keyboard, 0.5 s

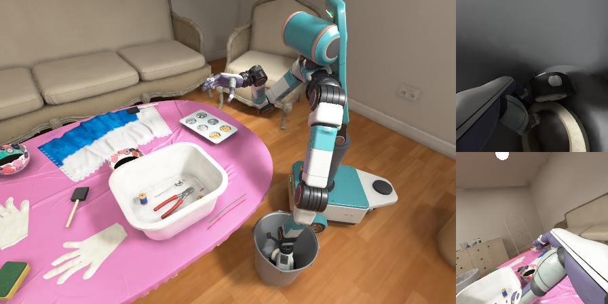R -29 475 918, -45 37 -81, -87 -37 32, 93, tips 15 -10 122, 21 103 119, 4 105 123, -13 105 119, -28 101 98. L 306 1209 535, 24 96 17, 27 -24 93, 10, tips 15 -37 122, 20 -62 122, 4 -62 123, -13 -55 118, -28 -60 108. Camera 1237, 2 65 76, 100 -3 0

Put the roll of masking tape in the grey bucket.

L> z3 thumb -1 28 13 index 0 -16 5 middle -1 -16 7 ring 0 -1 0
